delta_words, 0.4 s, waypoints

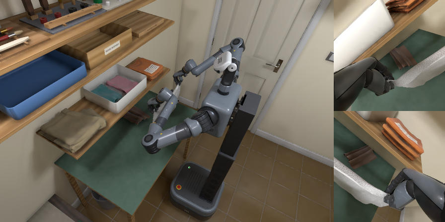R 162 1071 1391, 11 99 -5, -87 12 48, 0, tips 16 33 123, 24 49 124, 6 49 125, -13 48 121. L -15 1072 1072, 11 99 -5, 86 -12 -49, 0, tips 16 -40 123, 24 -57 125, 6 -57 125, -13 -49 121. Base. Camera 1365, 5 71 70, 100 -7 0

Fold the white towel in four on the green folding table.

R left 25 near 36 tipnear 1 tipright 1t504531487i498479490m500489494r500500500 L left 25 near 36 tipnear 1 tipright 1 close 1t505469484i498520491m500511494r500500500 B500500500
